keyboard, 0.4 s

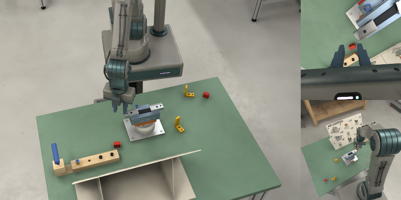R -86 1133 913, 0 100 0, 97 0 -24, 28. Base. Camera 1292, 2 76 65, 100 -3 0

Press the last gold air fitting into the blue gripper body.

> a78 f21 s82 e27
